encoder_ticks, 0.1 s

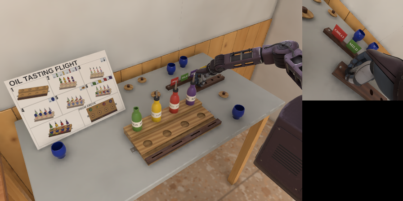R joints 91 40 -121 73 67 -33 54, 637 -237 36, 0 0 -100, 100 0 0, 17, tips 13 25 104, 20 54 105, 5 54 104, -8 34 52, -18 33 47. Torso joints 670. Base. Camera -26 515 766, 63 -41 -66, -55 -83 0
3088,2503,676,2880,2812,1669,2658,17,13,25,104,20,54,105,5,54,104,-8,34,52,-18,33,47,670,0,0,2048

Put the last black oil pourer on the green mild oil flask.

3092,2505,677,2884,2812,1666,2658,2,15,40,100,19,46,103,4,48,102,-8,34,51,-18,33,45,670,0,0,2048
